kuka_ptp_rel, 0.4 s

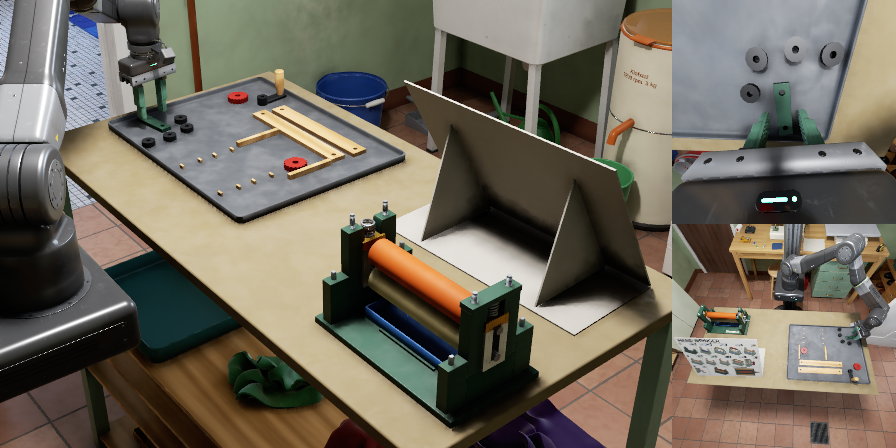R joints -53 61 55 0 64 133, 505 488 43, 0 0 -100, -99 -17 0, 41. Torso joints 499. Base. Camera -288 -1275 890, 50 70 -51, 81 -59 -1

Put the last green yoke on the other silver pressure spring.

PTP_REL {A1 0.08, A2 1.57, A3 0.45, A4 0.00, A5 -2.01, A6 -0.09}
